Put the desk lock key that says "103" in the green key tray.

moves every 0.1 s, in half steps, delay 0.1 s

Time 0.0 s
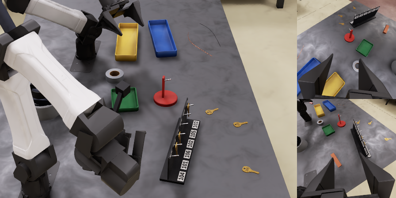C538 R492686457528563572595494468075 L492686572548565441420506441075

hold
R503500503499496499500
R508500509495492497494
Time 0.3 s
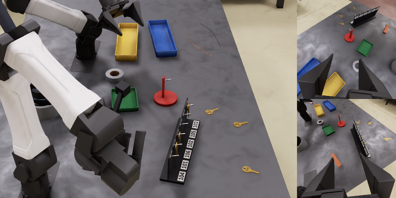C538 R492686458528563573595494469075 L492686572548565441420506441075

R519500521489482494500
R531502534481470490493
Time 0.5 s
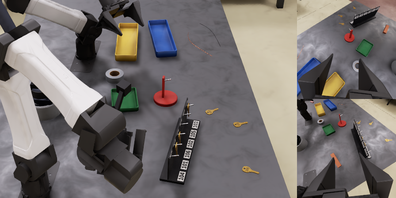C538 R493687459526564572596492472069 L492686572548565441420506441075

R540504545475460487500
R544506552471454486494
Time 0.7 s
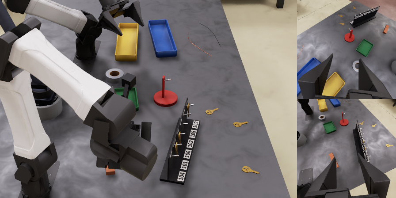C538 R496687463520568570598487484064 L492686572548565441420506441075

R546508555470450484500
R552510555470450484495
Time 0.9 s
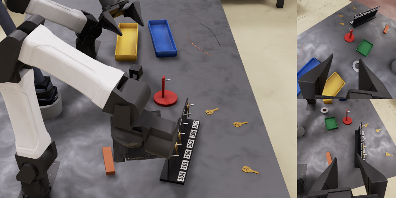C538 R501687469511575565598480508058 L492686572548565441420506441075

R555510556470450484500
R553508557468450483495
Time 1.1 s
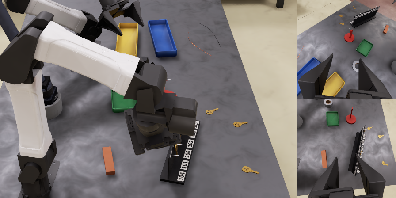C538 R505688474506580560595477522053 L492686572548565441420506441075

R552508558469448480500
R550510560473450479495
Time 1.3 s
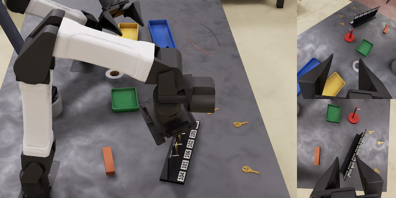C538 R511689479502586552588474540048 L492686572548565441420506441075

R550514562474450477500
R552518564475448474495
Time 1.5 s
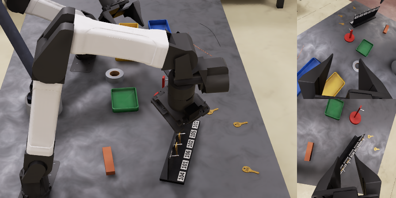C538 R517690487501591542574471561043 L492686572548565441420506441075

R550520562475448474500
R549518561476450476497
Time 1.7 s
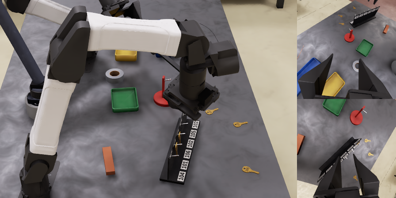C538 R522692493503594535559470575038 L492686572548565441420506441075

R546518558477452477500
R542516553479456479500
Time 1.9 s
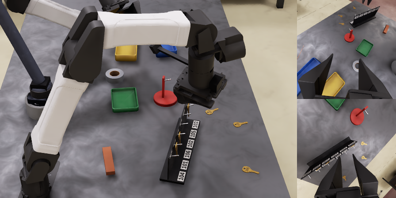C538 R526693498505595530547472584035 L492686572548565441420506441075

R532514541483464483500
R520510528488476489500
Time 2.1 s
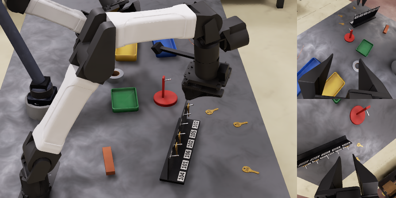C538 R531694503509597523530475592035 L492686572548565441420506441075

R509508516492486494500
hold
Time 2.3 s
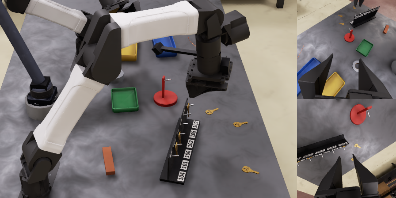C538 R532695505511597521524477594035 L492686572548565442420506441075

hold
R500504500499500501497
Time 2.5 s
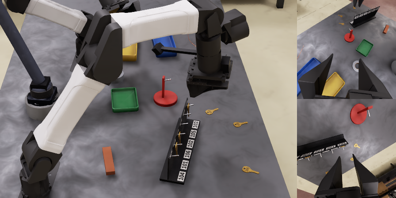C538 R532695506511597521523477594035 L492686572548565441420506441075

R499512501501498504500
R497522500501496507500
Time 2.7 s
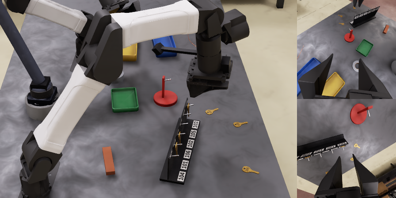C538 R532695505511597521524477594032 L492686572548565441419506441075

R496538504504494510500
R497550503504494513500
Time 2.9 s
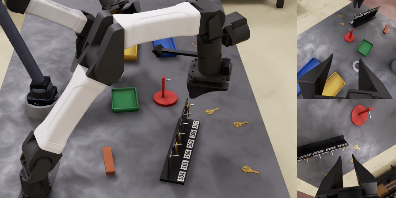C538 R532698506507597522522477595032 L492686572548565441420506441075

R497554503502496511500
R497550505501498507500
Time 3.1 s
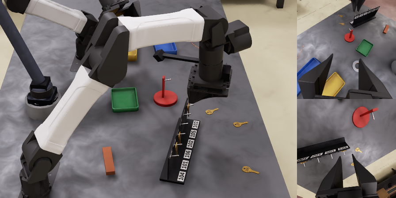C538 R531703506503597523522477595032 L492686572548565441420506441075

R495538507
R496530504501500501500
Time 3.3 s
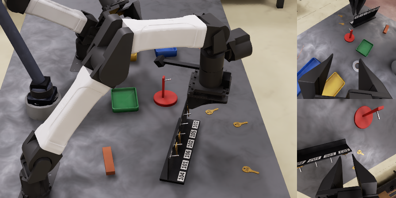C538 R531707507502597523522477595032 L492686572548565441420506441075

R493524504
R490518506
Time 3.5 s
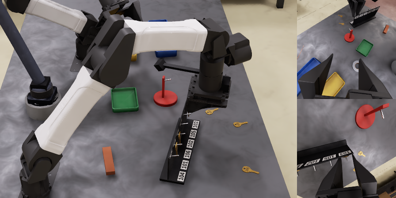C538 R530710507501597523522477595032 L492686572548565441420506441075

R493506507
hold
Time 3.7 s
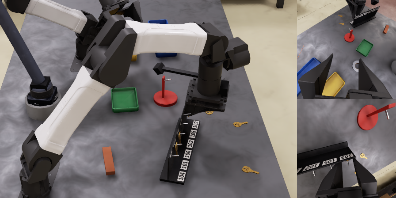C538 R530712507500597523522477595032 L492686572548565441420506441075

hold
hold
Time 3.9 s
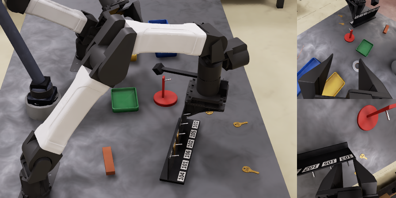C538 R530712507501597523522477595032 L492686572548565441420506441075

hold
R498490504501500499497
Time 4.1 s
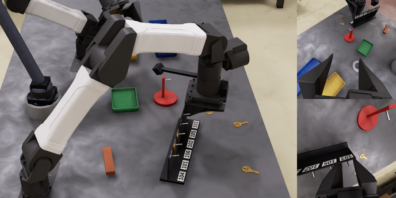C538 R530712507500597523522477595032 L492686572548565441420506441075

R497488505
R497488505501500499497
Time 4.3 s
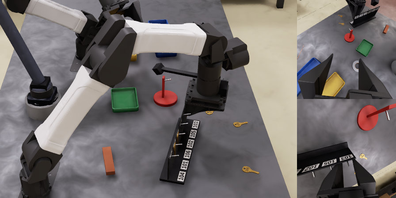C538 R529712507501597523522477595029 L492686572548565441420506441075

hold
R496490504501500499497
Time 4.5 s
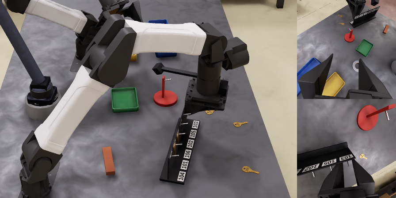C538 R529712507501597523522477595026 L492686572548565441420506441075

hold
R496492504503500500497
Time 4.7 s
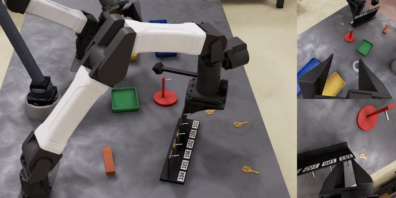C538 R530711507501597523522477595023 L492686572548565441420506441075

hold
R495492507503498500497
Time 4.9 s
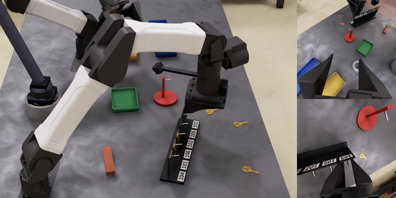C538 R530711507501597523522477595020 L492686572548565441420506441075

hold
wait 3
R503494503501500499500
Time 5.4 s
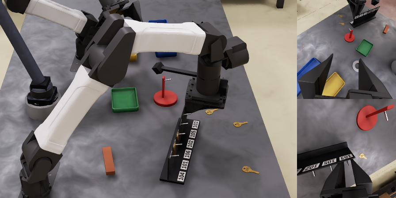C538 R530711507501597523522477595020 L492686572548565441420506441075

R510494502500500497500
R517492501500500492500
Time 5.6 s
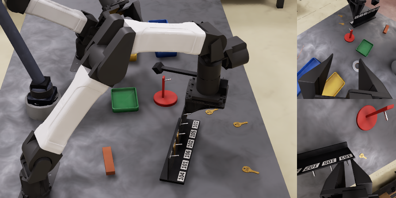C538 R530711507502597523522477595020 L492686572548565441420506441075

R524492500499502487500
R528490499498504483500
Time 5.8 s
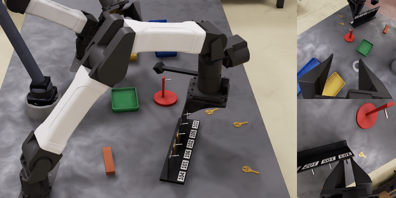C538 R532710507505597522522477595020 L492686572548565441420506441075

R534484499497504479500
R536466498497498476500
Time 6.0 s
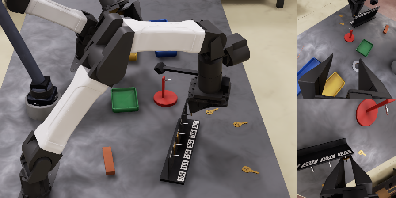C538 R533710506508597521522477595020 L492686572548565441420506441075

R531448499497490476500
R521426505496478477500
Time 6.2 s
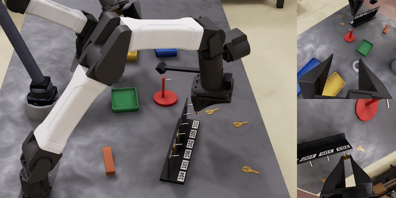C538 R536707506514597520519478596020 L492686572548565441420506441075

R504414513494470481500
R476426530494464484500
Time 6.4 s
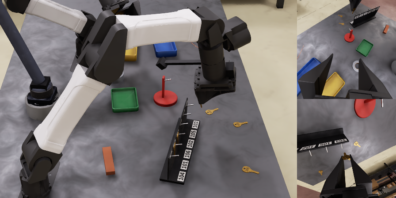C538 R538697507521596520506478597020 L492686572548565441420506441075

R448462541494464487500
R425498551492466488500
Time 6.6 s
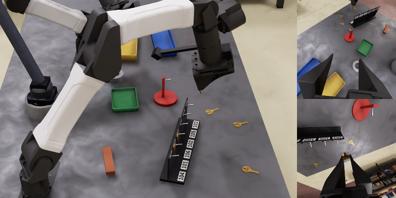C538 R533693511523595521493480598020 L492686572548565441420506441075

R415514555492468488500
R412518557494468487500
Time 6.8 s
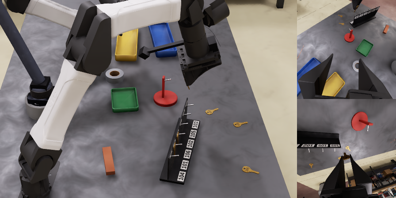C538 R524695517524595521481483597020 L492686572548565442420506441075

R410518556495468486500
R412522554495468486500
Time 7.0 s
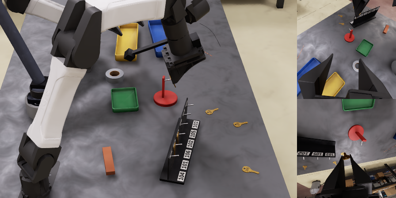C538 R518696521525594522472485595020 L492686572548565441420506441075

R413526553494468487500
R415534552492466485500
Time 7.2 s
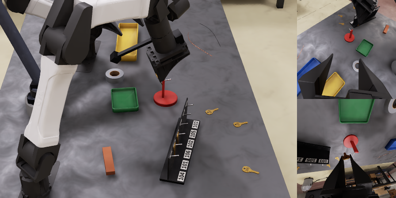C538 R507700528527593524459489590020 L492686572548565441420506441075

R418538546492466485500
R428540540494468487500
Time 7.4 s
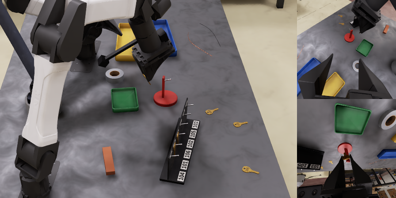C538 R498704533528593525448493585020 L492686572548565441420506441075

R440536535495470488500
R456526526496478490500
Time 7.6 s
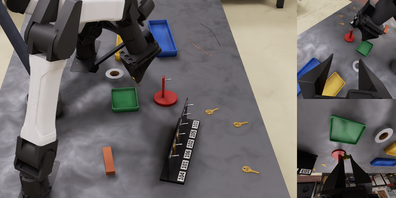C538 R492708536529592526439497579020 L492686572548565441420506441075

R472516514498486491500
R485506508
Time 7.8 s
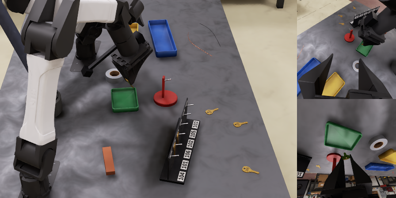C538 R489710538530592526435500576020 L492686572548565441420506441075

R496500504500496497500
R501496501501498499500
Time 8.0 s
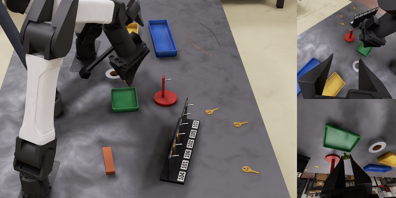C538 R488711538530592526434500575020 L492686572548565441420506441075

hold
R499498501501500499496
R499506499501500499509
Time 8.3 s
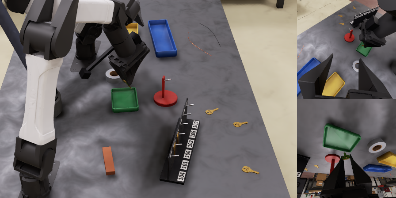C538 R488710538530592526434500575020 L492686572548565441420506441075

R502518493501500501500
R501530489
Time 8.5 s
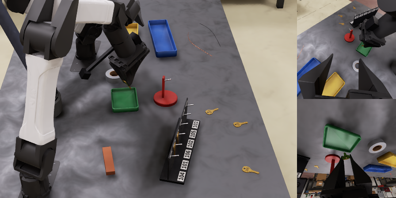C538 R488712538530592526434500575020 L492686572548565441420506441075

R502534485503500503500
R499532484
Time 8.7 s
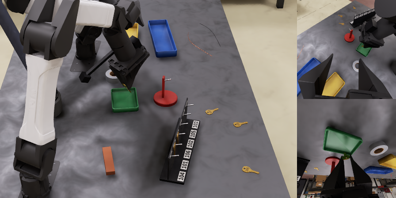C538 R488714537529592526434500575020 L492686572548565441420506441075

R496522490
R492516491
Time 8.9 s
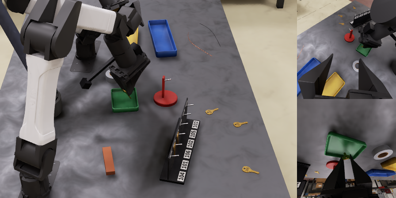C538 R488718535528592526434499575020 L492686572548565441420506441075

R491520490
R489522488
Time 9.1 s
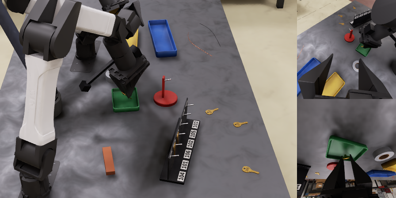C538 R487719534529592527434498575020 L492686572548565441420506441075

R489518491
R493510495
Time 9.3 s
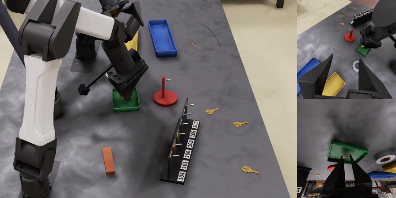C538 R486721533529592527434499575020 L492686572548565441420506441075

hold
hold
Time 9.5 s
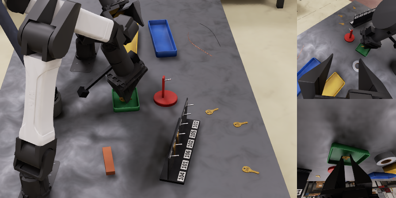C538 R486722533529592527434498575020 L492686572548565441420506441075

R500500500500500500500
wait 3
R499500501500500500511
hold
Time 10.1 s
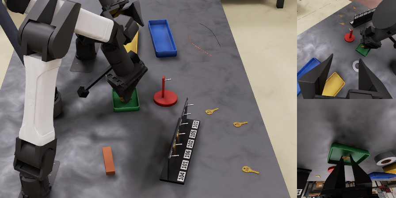C538 R486722533529592527434498575028 L492686572548565441420506441075

R500500500
hold
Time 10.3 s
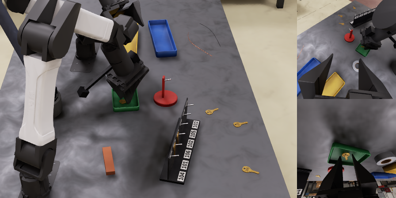C538 R486722533529592527434498575031 L492686572548565441420506441075

R496496501
R492488500
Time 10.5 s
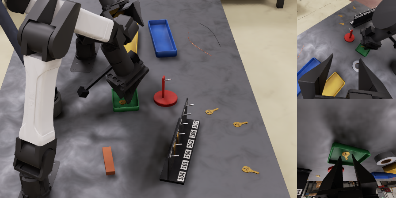C538 R486722533529592527434498575031 L492686572548565441420506441075

R489470497500500500515
R486440494
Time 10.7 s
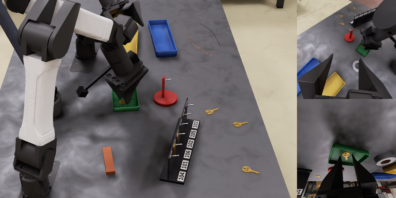C538 R485721532528592526434499575031 L492686572548565441420506441075

R484416491501500499537
R482408486
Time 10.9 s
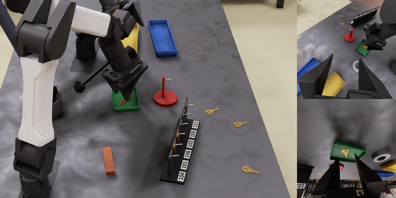C538 R483713531528592527434498575067 L492686572548565441420506441075

R481420485501500499508
R487442488500500500500
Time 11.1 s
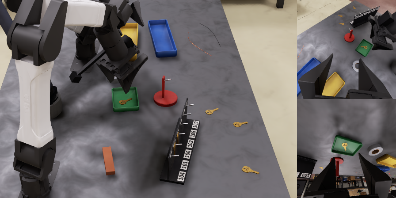C538 R482706530529592527434498575075 L492686572548565441420506441075

R493464493
R499480496
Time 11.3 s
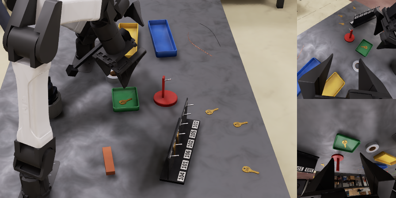C538 R481702529528592527434498575075 L492686572548565441420506441075

hold
hold
